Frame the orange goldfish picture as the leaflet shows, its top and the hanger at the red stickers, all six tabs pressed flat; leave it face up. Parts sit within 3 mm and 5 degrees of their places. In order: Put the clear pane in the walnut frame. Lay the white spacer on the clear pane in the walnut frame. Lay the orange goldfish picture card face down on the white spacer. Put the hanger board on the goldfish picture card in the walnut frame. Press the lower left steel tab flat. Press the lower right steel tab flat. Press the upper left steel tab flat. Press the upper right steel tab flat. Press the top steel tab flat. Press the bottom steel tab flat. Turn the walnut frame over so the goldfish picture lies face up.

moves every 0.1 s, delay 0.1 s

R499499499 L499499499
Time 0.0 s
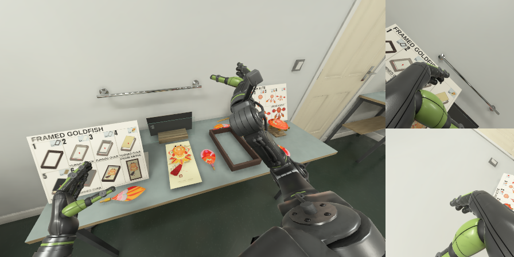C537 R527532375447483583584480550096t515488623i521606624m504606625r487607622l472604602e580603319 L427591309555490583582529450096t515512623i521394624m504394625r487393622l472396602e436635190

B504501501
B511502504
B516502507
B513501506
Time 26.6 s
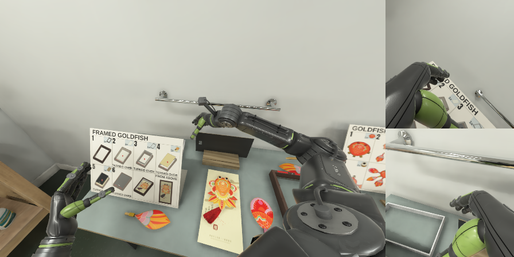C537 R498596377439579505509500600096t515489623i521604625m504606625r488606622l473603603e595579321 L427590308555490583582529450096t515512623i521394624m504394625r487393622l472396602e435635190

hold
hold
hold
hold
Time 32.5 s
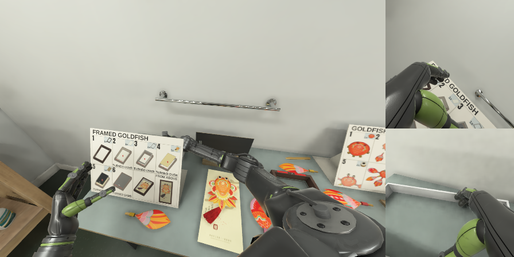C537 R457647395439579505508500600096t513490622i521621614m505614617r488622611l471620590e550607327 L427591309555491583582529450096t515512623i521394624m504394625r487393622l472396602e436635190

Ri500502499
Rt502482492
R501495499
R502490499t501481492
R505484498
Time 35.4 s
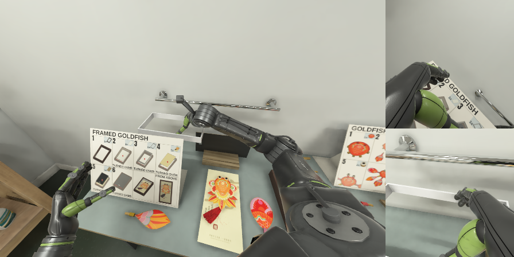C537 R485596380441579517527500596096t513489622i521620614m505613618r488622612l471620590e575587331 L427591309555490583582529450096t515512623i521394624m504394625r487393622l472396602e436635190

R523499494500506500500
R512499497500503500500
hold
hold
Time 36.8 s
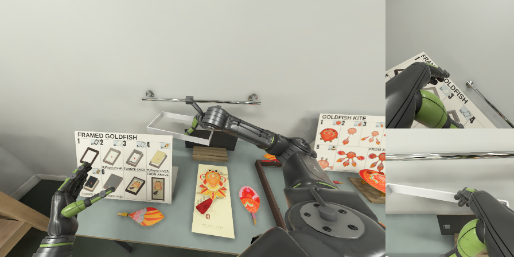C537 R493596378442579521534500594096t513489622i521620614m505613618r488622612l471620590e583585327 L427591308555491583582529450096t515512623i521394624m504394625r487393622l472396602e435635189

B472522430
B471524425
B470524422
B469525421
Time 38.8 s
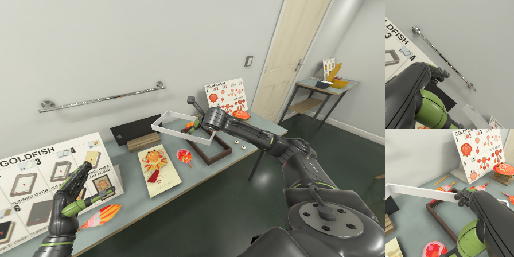C537 R497598381444579525542500591096t513489622i521620614m505613618r488622612l471620590e583586327 L427591309555490583582529450096t515512623i521394624m504394625r487393622l472396602e436635190

R522520518498518501500
R522523519498518500500
R522526519498518500500
R522530518498518501500
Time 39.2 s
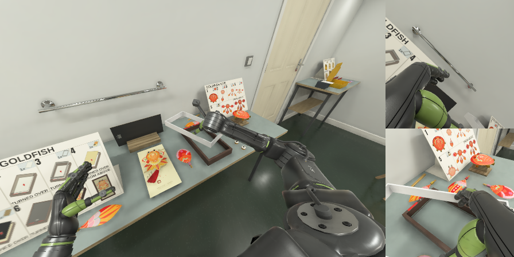C537 R506606390451579536563504577096t513489622i521620614m505613618r488622612l471620590e582589326 L427591309555491583582529450096t515512623i521394624m504394625r487393622l472396602e435635190

R521532518498518501500e495509499
R520533518499517500500
R518531516499515500500
R514524511499511500500
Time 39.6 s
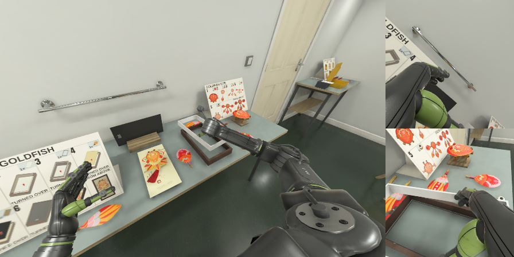C537 R517622400462580546583507556096t513489622i521620614m505613618r488622612l471620590e580593326 L427591309555491583582529450096t515512623i521394624m504394625r487393622l472396602e436635190

R509515507499507500500
R504507502
R501501499500501500500
hold
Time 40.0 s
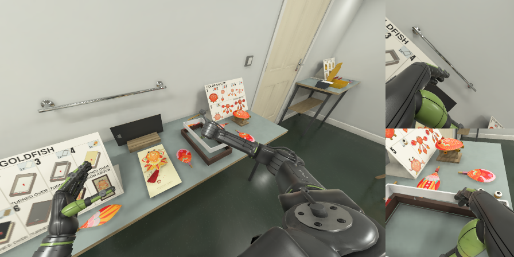C537 R520629403466581548587508548096t513489622i521620614m505613618r488622612l471620590e578596325 L427590309555491583582529450096t515512623i521394624m504394625r487393622l472396602e436635190

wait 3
R499498499
hold
R499498499
R499498499
hold
hold
R499503499500500501500
R498507499
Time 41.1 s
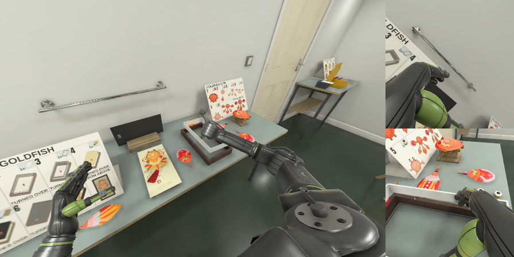C537 R520628403466581548587508548096t513489622i521620614m505613618r488622612l471620590e577596325 L427591309555491583582529450096t515512623i521394624m504394625r487393622l472396602e436635190

R498510499499500501500
R499511499499500501500
R499510499499500501500
R500507499
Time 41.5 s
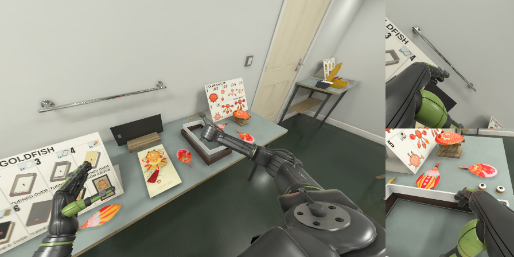C537 R520633403464581547587511548096t513489622i521620614m505613618r488622612l471620590e577598324 L427591309555491583582529450096t515512623i521394624m504394625r487393622l472396602e436635190

R500503501
R500501502
R500499503
R501499503501500500500
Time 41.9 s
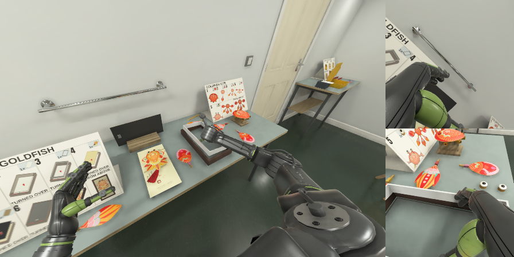C537 R520635404464581546587511548096t513489622i521620614m505613618r488622612l471620590e576598324 L427591309555491583582529450096t515512623i521394624m504394625r487393622l472396602e436635190

R500501502502500499500
R500504500503500498500
R499506498504500497500
R498506497505500497500
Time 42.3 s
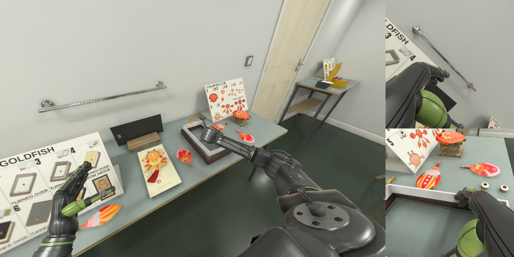C537 R520637405466580549587508549096t513489621i521620614m505613618r488622612l471620590e576599324 L427590309555491583582529450096t515512623i521394624m504394625r487393622l472396602e436635190

R498507497505500497500
R499508497504500497500e500501498
R499509497
R500508498
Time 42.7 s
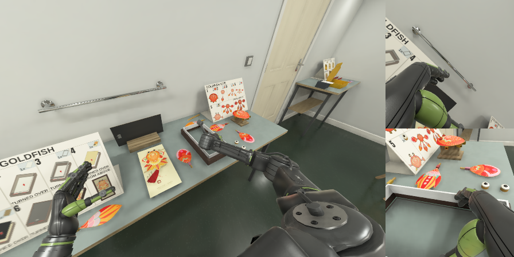C537 R520641404469579554587501549096t513489621i521620614m505613618r488622612l471620590e575601323 L427591309555491583582529450096t515512623i521394624m504394625r487393622l472396602e436635190

R500511498
R500510498
R499508498
R499506498
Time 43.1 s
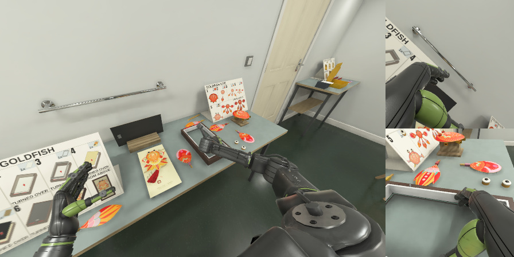C537 R520646403469579554587501549096t513489621i521620614m505613618r488622612l471620590e575602322 L427591309555491583582529450096t515512623i521394624m504394625r487393622l472396602e435635190

hold
R500500499
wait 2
Rt502482491m499508497
Rt502484493i500500501
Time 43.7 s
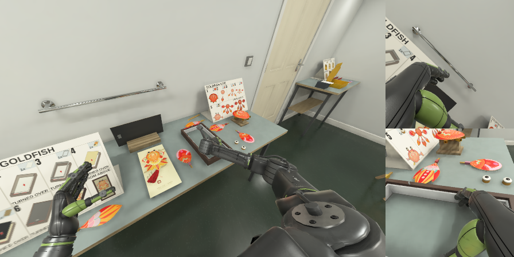C537 R519647403469579554587501549096t514489621i521620614m505613618r488622612l471620590e574603322 L427591309555491583582529450096t515512623i521394624m504394625r487393622l472396602e435635190

Rt501488496i500496504m499505500r500500501l500499501
Rt496494499i500490508m499497503r500496504l500495504
Rt500498501i500487509m500492506r500491506l500494506
Rt501501501m500496504r500488508l500491507
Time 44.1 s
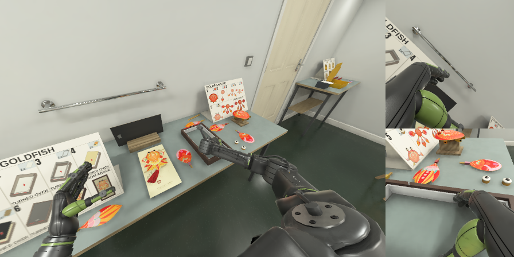C537 R520647403469579554587501549096t513487622i521615620m504612620r488620614l471616594e574603322 L427591309555491583582529450096t515512623i521394624m504394625r487393622l472396602e435635190

Rt503501501i500493503m500496504l500493506
Ri500498501r500492505
Rt501500500r499494503l500497503
Rt500506501i500495501m500494501r499490502l501494504
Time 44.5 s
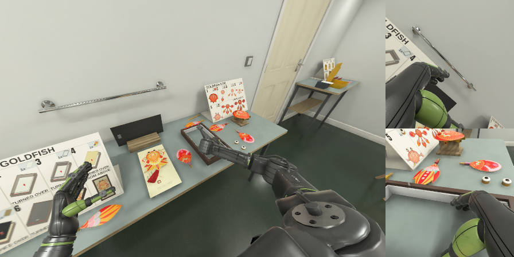C537 R520647403470579554587501549096t515488623i521606624m504607625r489611620l471607600e574603322 L427591309555490583582529450096t515512623i521394624m504394625r487393622l472396602e435635190

Rt500509501i500490501m500494500r499486501l501490506
R500500500t500508501i500492501m500494500
R501496500500499501500i500495500m500495500r499494501l500496502
R502491500t500504501m500498501r498495501l500498501
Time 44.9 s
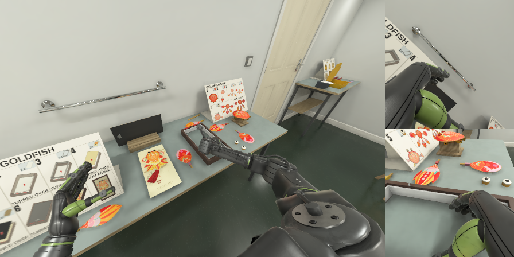C537 R520647404470579554587500549087t516496624i521597625m504600625r489600621l472598606e575603322 L427591309555490583582529450096t515512623i521394624m504394625r487393622l472396602e435635190

R502483500500500501500t499501500m500496500r499498500
R501474500
R502468497m500498500
R502464493t500499500e510486504
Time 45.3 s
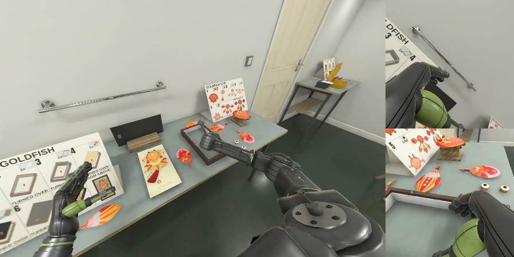C537 R521639404468578554587501549083t515498624i521596625m504596625r487597621l472597606e576601322 L427591309555491583582529450096t515512623i521394624m504394625r487393622l472396602e435635190

R504459489e512483504
R506457486e513483503
R506457485
R506461485
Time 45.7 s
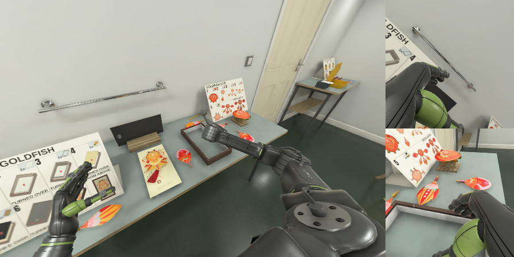C537 R523622399469578554587501549084t515497624i521596625m504596625r487597621l472597606e581594324 L427591309555491583582529450096t515512623i521394624m504394625r487393622l472396602e435635190

R504469488
R503480492
R501489496
hold
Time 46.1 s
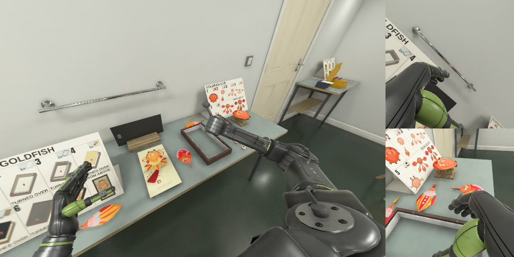C537 R525610395469578554587501549084t515497624i521596625m504596625r487597621l472597606e584590324 L427591309555490583582529450096t515512623i521394624m504394625r487393622l472396602e436635190

hold
hold
R498495497501498499500t500509500i500490500m500491500r500490500l500492503
R496491495503496497500t500512500i500487500m500488500r500488500l500489503
R493487491505493494500t500511500i500488500m500488500r500488500
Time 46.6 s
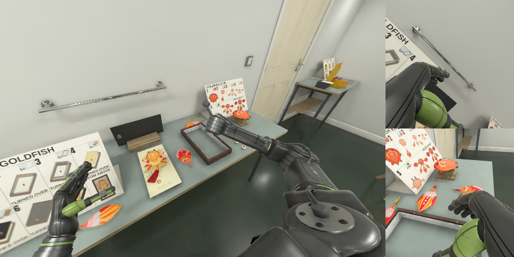C537 R524609394468578554586500551075t515501625i521591625m504592625r487592621l472593608e585590324 L427591309555491583582529450096t515512623i521394624m504394625r487393622l472396602e436635190

R490484486507490491500t500503500m500495500r500495500l500494500
R487484482508488490500t500503500m500496500r500497500l500498500
R485487480509487490500t500503500r500498500
R482492476509487490500e503497499
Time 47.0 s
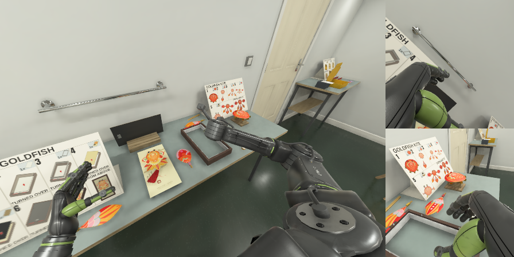C537 R520603388470576557576483563059t515509625i521582625m504583625r487584621l473585609e586588324 L427591309555490583582529450096t515512623i521394624m504394625r487393622l472396602e436635190

R478496472509487490500i500498500e500500500
R475499468509487489500t500506500i500496500m500498500e494506501
R472503465509487489500t500501500i501500500m500500499e489511502
R470507462508487490500i500501500m500501500e485514502
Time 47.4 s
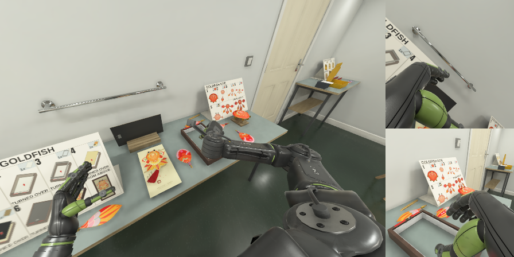C537 R511602376470573562559463572052t515513625i521580625m504581625r487582621l473585609e586588324 L427591309555491583582529450096t515512623i521394624m504394625r487393622l472396602e435635190

R468510459508487490500m500501500e481517503
R468513458509488490500e477520502
R468515459508488490500e475522501
R468518459508488490500e475527495
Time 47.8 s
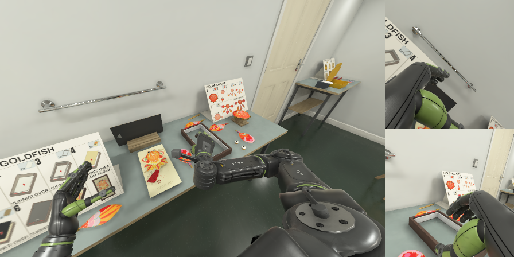C537 R498606359469569566538446575055t515512625i521581625m504582625r487582621l473585609e578596325 L427591309555490583582529450096t515512623i521394624m504394625r487393622l472396602e436635190

R469520460508487490500e478535485
R470522461508487490500e483540476
R472523463509487490500e488538471
R475523467509487490500e494528474
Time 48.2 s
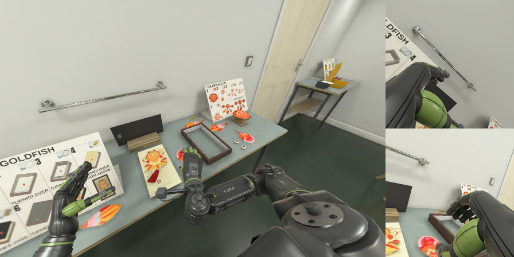C537 R485615342467566568515433573055t515512625i521581625m504582625r487582621l473585609e569610320 L427591309555490583582529450096t515512623i521394624m504394625r487393622l472396602e436635190

R478525471509487490500
R481526475509487490500
R484526479508487490500
R487527483508487490500
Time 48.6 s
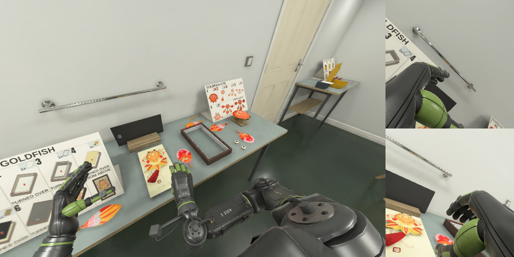C537 R476626330464561570491423563055t515512625i521581625m504582625r487582621l473585609e566619312 L427591309555490583582529450096t515512623i521394624m504394625r487393622l472396602e436635190

R490527487508488491500
R494521491506491493500e502498502
R496514494503494495500
R498506497
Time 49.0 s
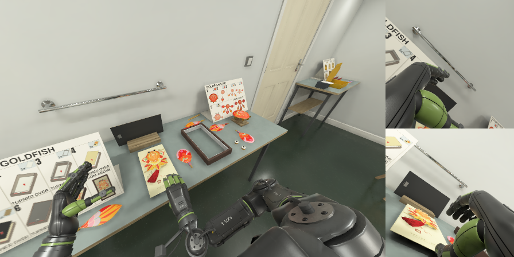C537 R472636325460559571473419552055t515512625i521581625m504582625r487582621l473585609e567619311 L427591309555490583582529450096t515512623i521394624m504394625r487393622l472396602e436635190

hold
R500500500
hold
Rt501507500i500499500m500498500r500499500l500498500
Rt502519500
Rm500499500
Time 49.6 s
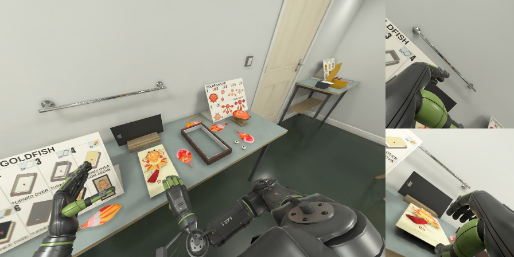C537 R471637324460559570471419551054t515513625i521581625m504582625r487582621l473584609e567619311 L427591309555490583582529450096t515512623i521394624m504394625r487393622l472396602e436635190

Rt502514500r500499500
hold
hold
hold
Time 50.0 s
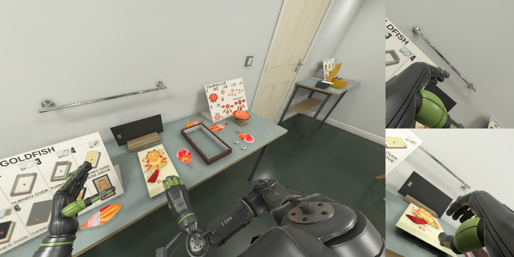C537 R471637324460559570471419551034t517531625i521581625m504580625r487581621l473583609e567619311 L427591309555490583582529450096t515512623i521394624m504394625r487393622l472396602e436635190

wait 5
R500500501
hold
hold
hold
R500503501
R499508502
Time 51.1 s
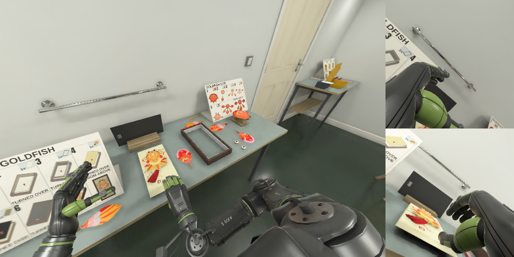C537 R471637325460559570471419551034t517532625i521581625m504580625r487581621l473583609e567619311 L427591309555490583582529450096t515512623i521394624m504394625r487393622l472396602e436635190

R498514504501499500500
R498518505
R498516504
R499511502
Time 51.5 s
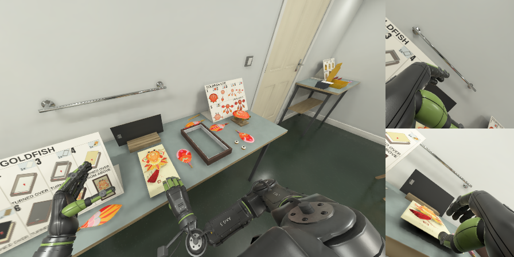C537 R471643326459558570471419550034t517532625i521581625m504581625r487581621l473583609e567619310 L427591309555490583582529450096t515512623i521394624m504394625r487393622l472396602e436635190

R500505501
hold
R500500500
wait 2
R500501500
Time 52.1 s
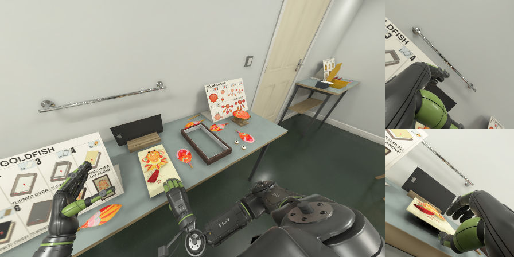C537 R470646327459558570471419551034t517532625i521581625m504581625r487581621l473583609e566620310 L427591309555490583582529450096t515512623i521394624m504394625r487393622l472396602e436635190

R500503500
R500504500
R500504500e497499502
R500504500
